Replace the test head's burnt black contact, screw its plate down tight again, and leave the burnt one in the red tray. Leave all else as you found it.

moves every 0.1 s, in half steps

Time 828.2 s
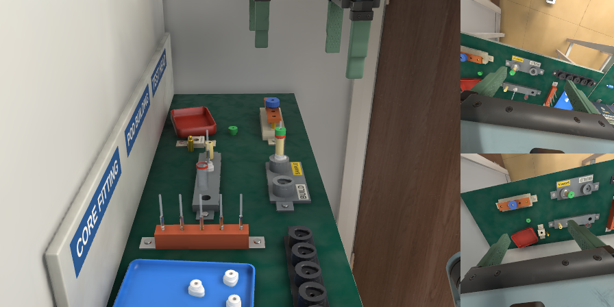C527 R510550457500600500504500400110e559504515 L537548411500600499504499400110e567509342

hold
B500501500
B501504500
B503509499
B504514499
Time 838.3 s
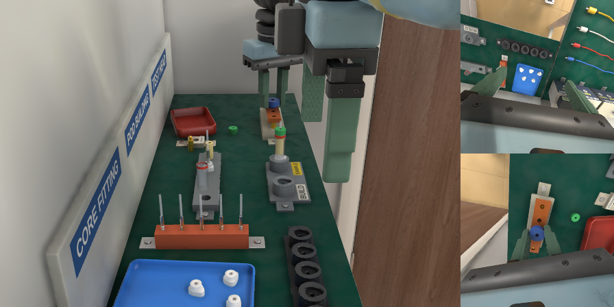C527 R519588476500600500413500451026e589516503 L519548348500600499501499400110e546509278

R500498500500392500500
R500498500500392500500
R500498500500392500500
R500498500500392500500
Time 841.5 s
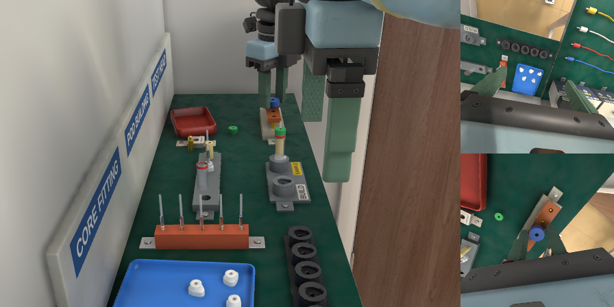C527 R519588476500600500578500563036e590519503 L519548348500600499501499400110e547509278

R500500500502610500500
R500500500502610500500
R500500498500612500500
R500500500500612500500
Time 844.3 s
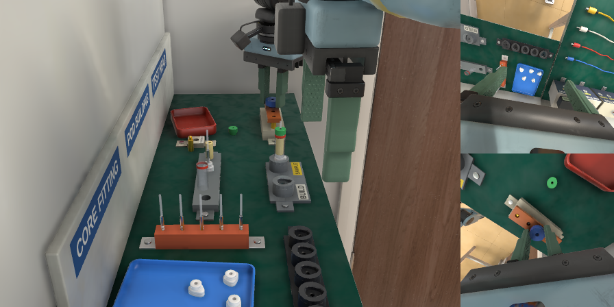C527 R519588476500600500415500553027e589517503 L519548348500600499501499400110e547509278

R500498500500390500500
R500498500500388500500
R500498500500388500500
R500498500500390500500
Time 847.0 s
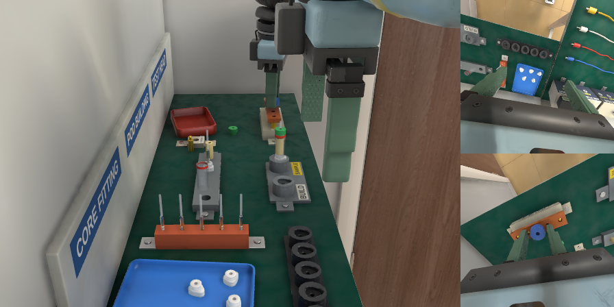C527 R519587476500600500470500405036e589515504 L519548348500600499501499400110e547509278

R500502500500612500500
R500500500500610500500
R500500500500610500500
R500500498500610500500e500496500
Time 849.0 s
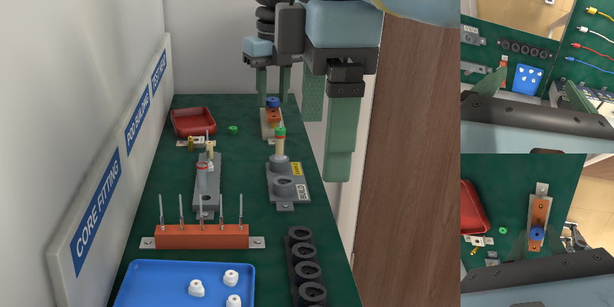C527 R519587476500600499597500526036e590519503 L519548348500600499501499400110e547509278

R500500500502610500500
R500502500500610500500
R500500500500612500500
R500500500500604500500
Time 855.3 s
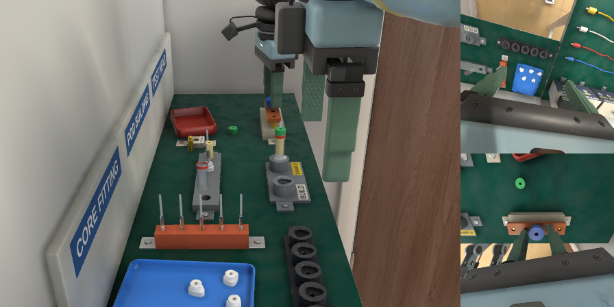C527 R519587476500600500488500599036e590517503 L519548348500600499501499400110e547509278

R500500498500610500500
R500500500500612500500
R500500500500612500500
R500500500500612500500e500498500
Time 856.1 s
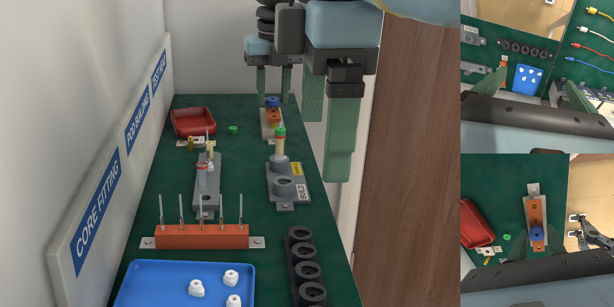C527 R519587476500600500600500503036e590519503 L519548348500600499501499400110e547508278

R500500500500604500500
R500500500500566500500
hold
R500500500
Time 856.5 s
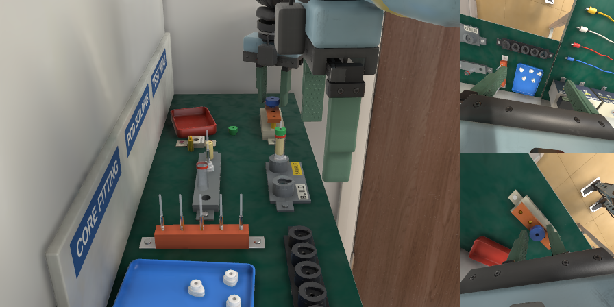C527 R519587476500600500589500454036e590520503 L519548348500600499501499400110e547508278

hold
R500500500500492500487
R500500500500454500500
R500500500500412500500
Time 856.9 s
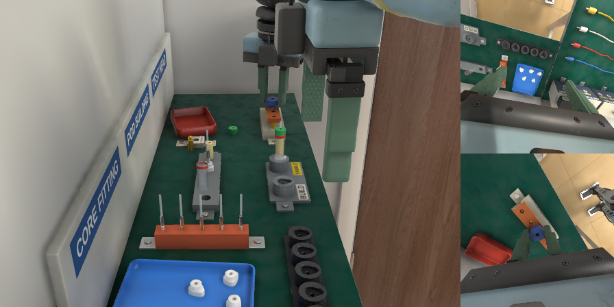C527 R519587476500600500594500467027e590520503 L519548348500600499501499400110e547508278

R500500500500392500500e496490502
R500500500500388500500
R500500500500388500494
R500500500500388500500
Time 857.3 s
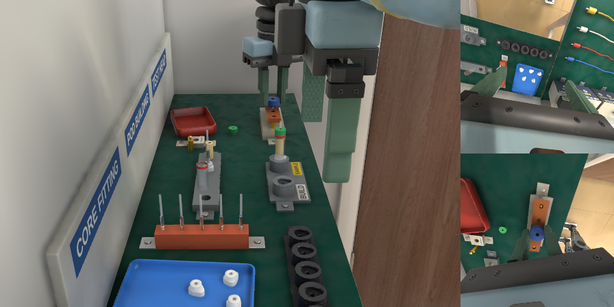C527 R519587476500600500589500547027e590519503 L519548348500600499501499400110e547509278

R500500500500388500500
R500500500500388500500
R502500500500390500500
R502500500500388500500
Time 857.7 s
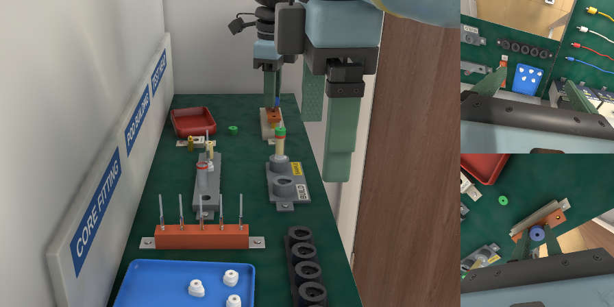C527 R519587476500600500525500597027e590518503 L519548348500600499501499400110e547509278

R502498500500388500500e498490502
R502498502500388500500
R502500502500390500500
R502500502500390500500
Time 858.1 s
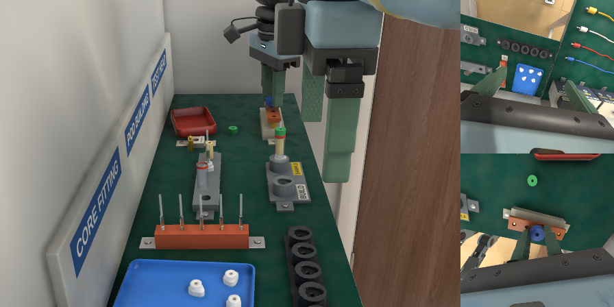C527 R519587476500600500445500584027e589517503 L519548348500600499501499400110e547509278

R500500502500388500500
R500500502500388500500
R500498502500388500500
R500498502500390500500
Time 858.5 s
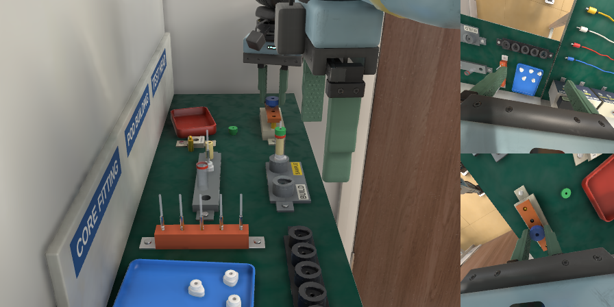C527 R519587476500600500401500515027e589517503 L519548348500600499501499400110e547509278

R500500502502390500500e498490500
R500500502502388500500
R500498502500388500500
R500498502500388500500
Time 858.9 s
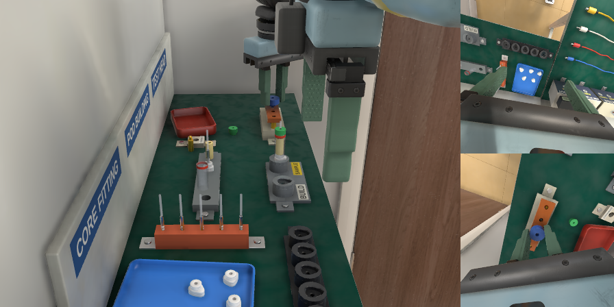C527 R519587476500600500422500437027e589515503 L519548348500600499501499400110e547509278

R500498502500390500500
R500498502500388500500
R500498502500388500500
R500498500500396500500
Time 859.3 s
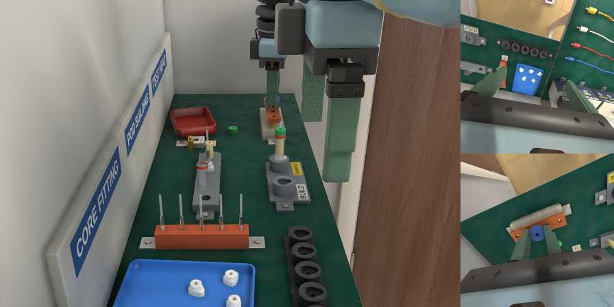C527 R519586476500600500495500400027e589515504 L519548348500600499501499400110e547509278

R500498500500436500500
R498500500500476500500
hold
R500500500
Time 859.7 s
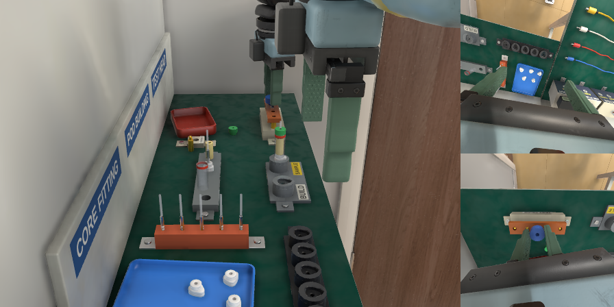C527 R519586476501600500523500403027e589515504 L519548348500600499501499400110e547509278

R500498500
R500488500
R496478500500506500500
R480480504500538500500
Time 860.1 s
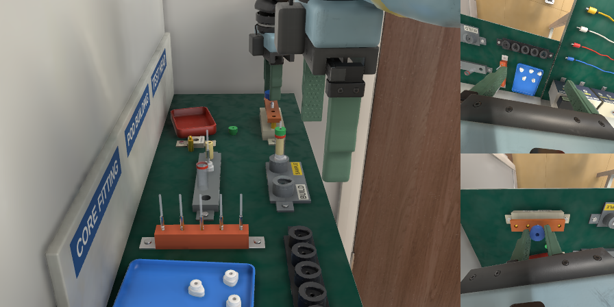C527 R519583476500600500518500402027e589514504 L519548348500600499501499400110e547509278

R462490506500574500500e470500485
R452498507500592500500e464502479
R452500507502596500500
R458508506500598500500
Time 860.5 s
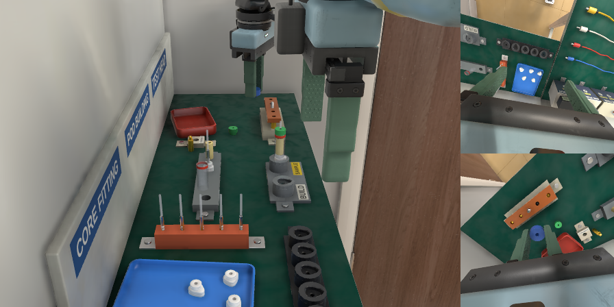C527 R509583478501600500452500412027e582515500 L518548348500600499501499400110e547508278

R462518504500600500500
R472530503500600500500
R482540502502598500500
R492548503502594500500
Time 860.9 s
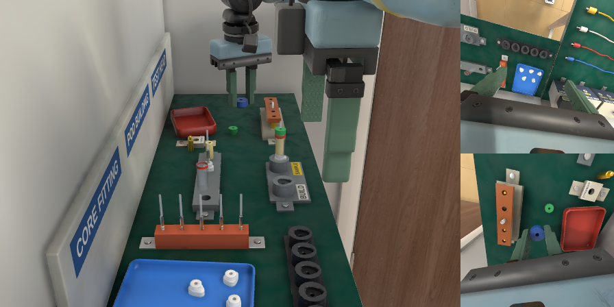C527 R503590479501600500405501468027e577519495 L519548348500600499501499400110e547509278

R498550500500586500500
R502542500500554502500
R502532500
R500520500500502500500
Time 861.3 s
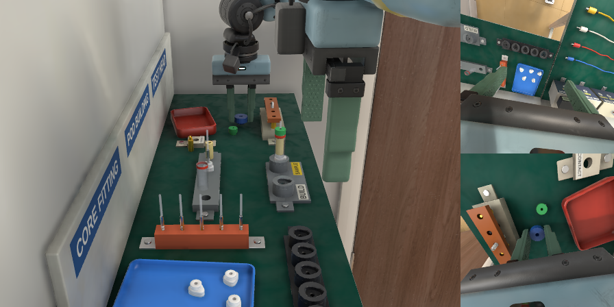C527 R504598479500600500400500500027e577523493 L519548348500600499501499400110e547508278

R500510500
R500504500500500500500
hold
hold
hold
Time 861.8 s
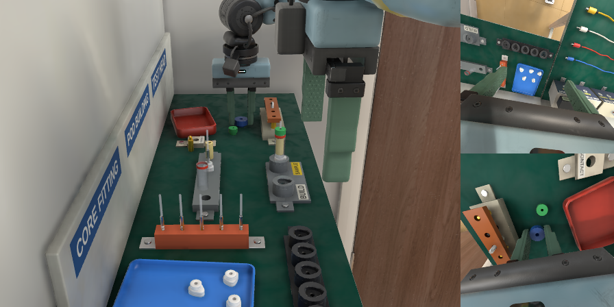C527 R504599479500600500400500500027e576524493 L519548348500600499501499400110e547508278

R500498500500500500510
R500492500
R500476500
R500460500
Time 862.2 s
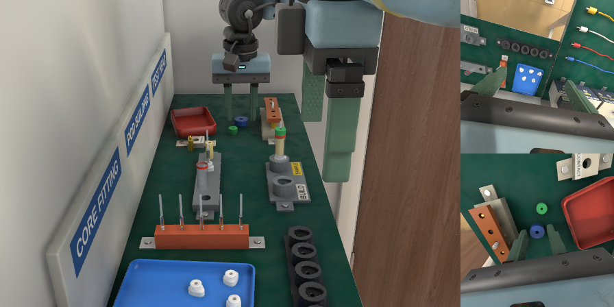C527 R504595479500600500400500500037e577523493 L519548348500600499501499400110e547509278

R504444500
R512438499
R536450495
R560470492
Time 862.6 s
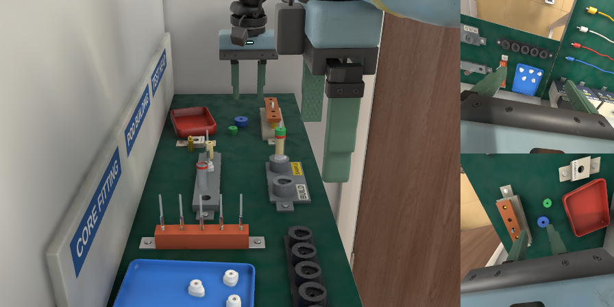C527 R509584478500600500400500500037e580518498 L518548348500600499501499400110e547508278

R569490491
R561506490
R536526495
R512536499
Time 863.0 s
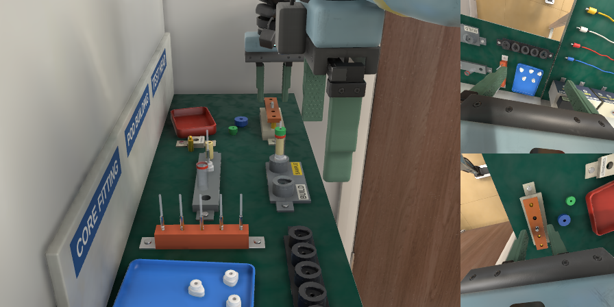C527 R520587476500600500400500500037e590516503 L519548348500600499501499400110e547508278

R500530500
R498518498
hold
hold
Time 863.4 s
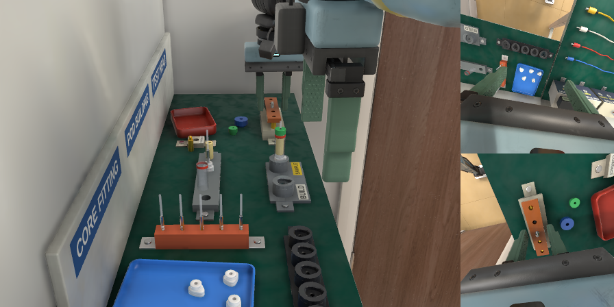C527 R519590476500600500400500500037e589518503 L519548348500600499501499400110e547508278

hold
R500500500
R500502500500500500485
hold
hold
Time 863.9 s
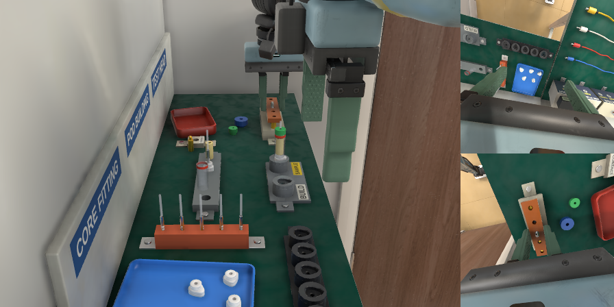C527 R519590476500600500400500500025e589518503 L519548348500600499501499400110e547508278

hold
R500500500
R500494500500500500494
R500486500e498488504
R500472500
R497464494
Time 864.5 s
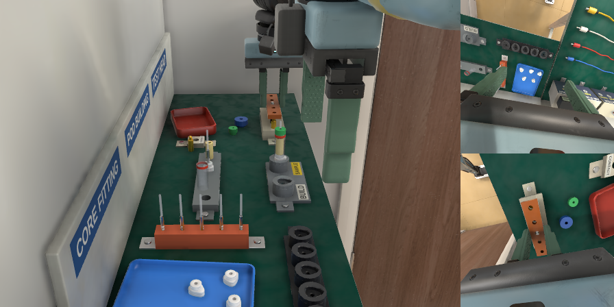C527 R520588476500600500400500500025e589516503 L519548348500600499501499400110e547509278

R483466469
R468480441
R454492422
R450500414
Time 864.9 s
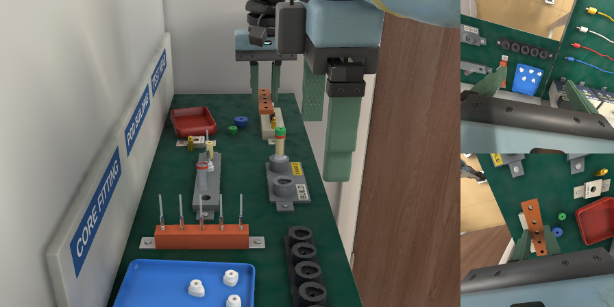C527 R513583465500600500400500500025e581518499 L519548348500600499501499400110e547509278

R454518418
R463538429
R478560458
R493570485
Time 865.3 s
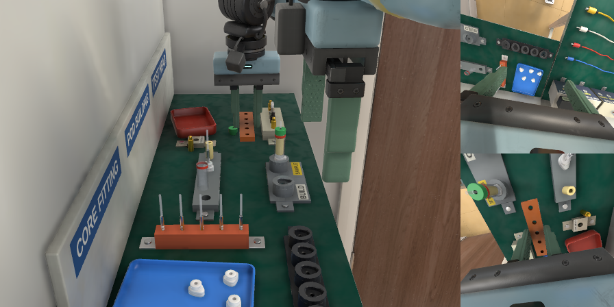C527 R505590451501600500400501500025e571524489 L519548348500600499501499400110e547509278

R500558500
R500536502
R500518500
R500510500
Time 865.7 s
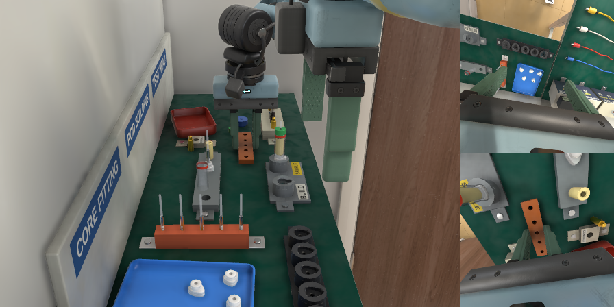C527 R505599451500600500400500500025e570527487 L519548348500600499501499400110e547509278

hold
hold
R500500500500500500510
R500496500
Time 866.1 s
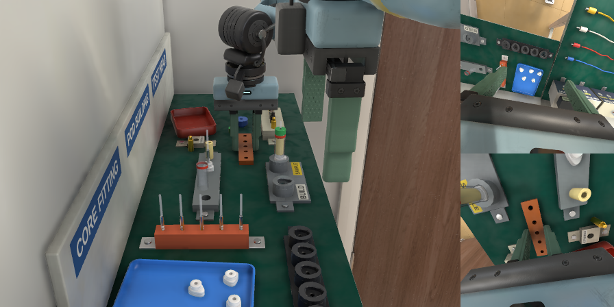C527 R505600451500600500400500500032e570527487 L519548348500600499501499400110e547509278

R500478500
R500458502500500500485
R502442504
R507436511
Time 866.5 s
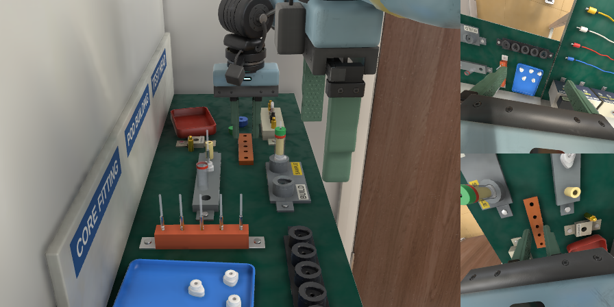C527 R505592451500600500400500500020e571524489 L519548348500600499501499400110e547509278

R521446532
R537466553
R546486566
R549498568
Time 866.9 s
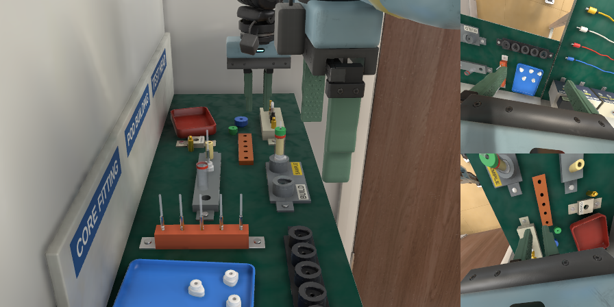C527 R512583461500600500400500500020e579519497 L519548348500600499501499400110e547509278

R542516558
R532530545
R518540524
R505542510
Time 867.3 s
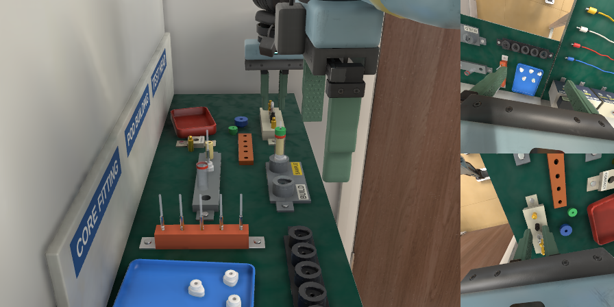C527 R519589471500600500400500500020e588518502 L519548348500600499501499400110e547509278

R500532500e495504494
R500520500
hold
R502506500
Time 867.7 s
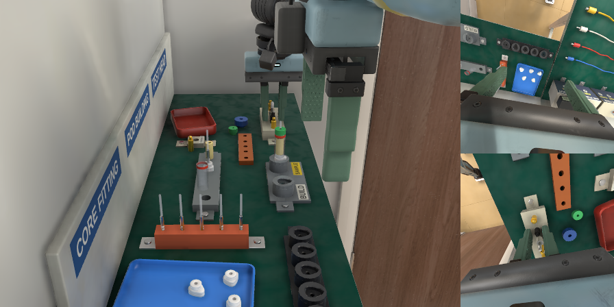C527 R520594471501600500400501500020e587519501 L519548348500600499501499400110e547508278

hold
hold
R500500500500500500487
hold
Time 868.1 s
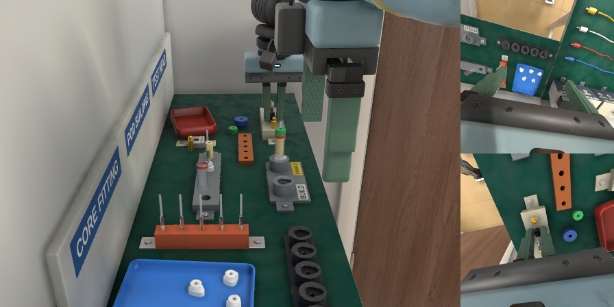C527 R519594471500600500400500500009e587519501 L519548348500600499501499400110e547508278

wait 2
R500498500
R500494500500500500497
R500484500
R500460500
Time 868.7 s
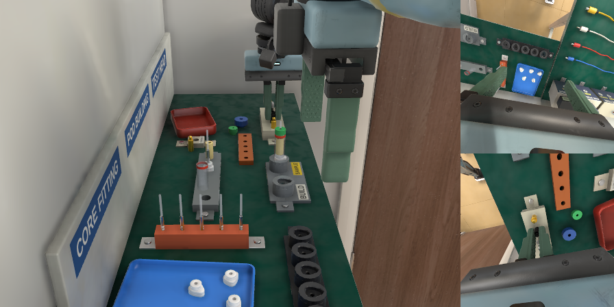C527 R519592471501600500400501500009e587519501 L518548348500600499501499400110e547509278

R494444501500494502500
R466452503500468502500
R436476508500438498500
R419492510500420498500
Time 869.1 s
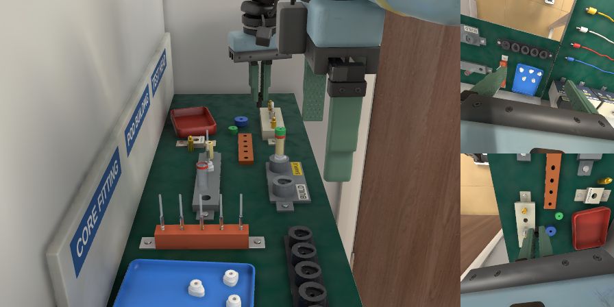C527 R510584472500600499405500469009e583517500 L519548348500600499501499400110e547508278

R415498510500412500500
R417500512500410502500
R419500512500412502500
R423504509502418502500
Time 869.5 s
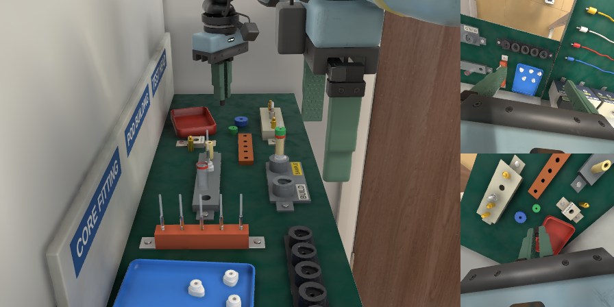C527 R492584475500600499443500418009e569518488 L519548348500600499501499400110e547508278

R425510509502424502500
R442518507500438500500
R468526505500458500500
R488524503502476502500
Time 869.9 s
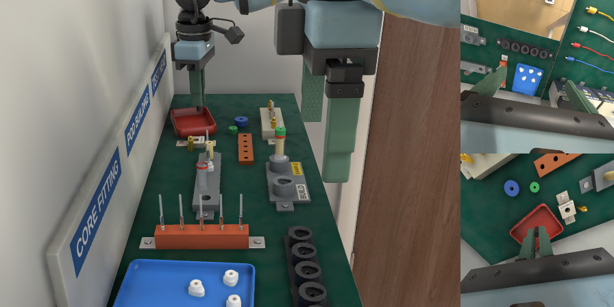C527 R482588476501600500480500402009e558519475 L518548348500600499501499400110e547508278

R498512502
hold
R500502500500500500500
hold
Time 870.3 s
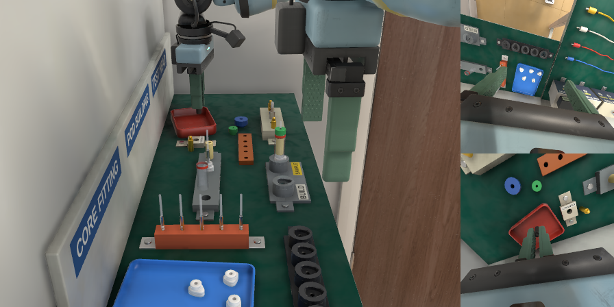C527 R482588476500600500482500402009e557519474 L519548348500600499501499400110e547508278

hold
R500508500
R500524500
R500534500
